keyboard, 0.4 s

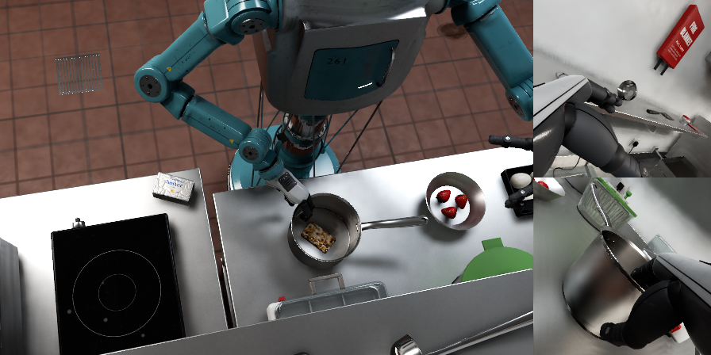R 217 1394 462, 23 94 -23, 66 -33 -67, 34, tips 15 22 124, 21 71 125, 4 71 125. L 485 844 359, -98 16 -8, -6 14 99, 96, tips 15 12 123, 21 -106 124, 4 -106 125. Camera 1461, 9 93 36, 100 -9 0

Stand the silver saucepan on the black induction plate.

R> f19 s1
